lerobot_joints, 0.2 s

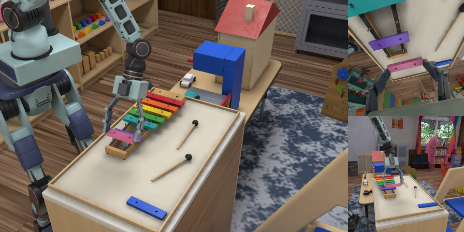R joints -13 41 9 112 124 -44 -40, 497 22 110, 15 -47 -87, 96 29 1, 104. Torso joints 386. Camera 1306 -585 888, -56 59 -58, 73 69 0
{"j1.pos": -12.7, "j2.pos": 41.3, "j3.pos": 8.7, "j4.pos": 112.0, "j5.pos": 123.6, "j6.pos": -43.6, "j7.pos": -39.8, "grip.pos": 75, "t1.pos": 385.7}

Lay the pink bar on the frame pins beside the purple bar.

{"j1.pos": -15.1, "j2.pos": 41.9, "j3.pos": 8.3, "j4.pos": 115.1, "j5.pos": 122.3, "j6.pos": -42.3, "j7.pos": -34.9, "grip.pos": 69, "t1.pos": 385.3}
